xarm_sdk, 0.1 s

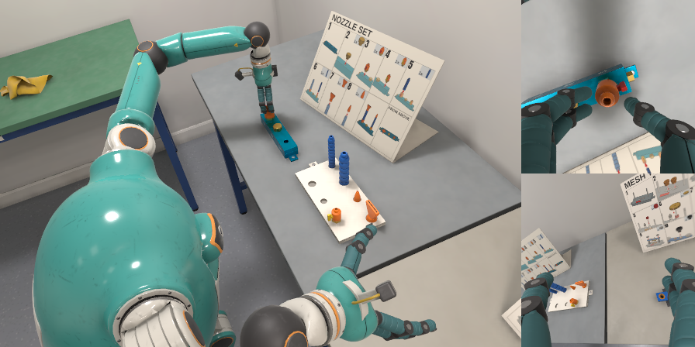R 387 -320 329, 83 25 -50, 2 -91 -42, 126, tips 0 -75 146, 12 74 147, -12 74 147. L 473 462 90, 0 0 -100, 40 92 0, 37, tips 0 28 146, 12 -27 147, -12 -27 146. Base. Camera 175 -558 885, 15 68 -72, 92 -36 -14
right.set_servo_cartesian([387.3, -319.6, 329.3, -139.7, -49.4, -31.5])
right.set_gripper_position(850)
right.move_thumb(0.0, -74.9, 145.6)
right.move_index(11.5, 73.6, 146.7)
right.move_middle(-11.5, 73.6, 146.7)
left.set_servo_cartesian([472.5, 462.4, 89.7, -179.9, 0.3, 156.5])
left.set_gripper_position(252)
left.move_thumb(0.0, 27.7, 145.6)
left.move_index(11.5, -26.8, 146.6)
left.move_middle(-11.5, -26.6, 146.5)
base.move(0.0, 0.0, 0.0)

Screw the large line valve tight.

right.set_servo_cartesian([387.5, -319.5, 329.0, -139.7, -49.4, -31.5])
left.set_servo_cartesian([471.9, 463.2, 89.5, -180.0, 0.3, 182.8])
left.set_gripper_position(253)
left.move_thumb(0.0, 28.0, 145.6)
left.move_index(11.5, -26.7, 146.6)
left.move_middle(-11.5, -26.3, 146.3)
base.move(-0.2, 0.1, 0.0)
